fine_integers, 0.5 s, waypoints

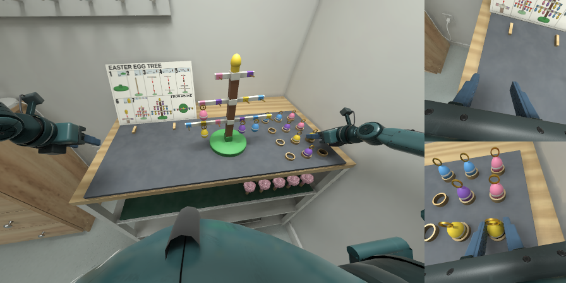R 526 -540 904, 73 13 -67, 17 -98 0, 29. L 479 339 1026, 57 0 -82, -1 -100 0, 56. Base. Camera 111 -12 1340, 71 -10 -70, -14 -99 0
52630,-53958,90446,-27967,-2457,-12517,2892,47868,33860,102609,30000,-113,9301,5598,0,0,0

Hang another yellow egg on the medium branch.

50289,-45638,101858,-27939,-2572,-12528,33,47851,33871,102617,29998,-112,9304,5598,-3,-3,0
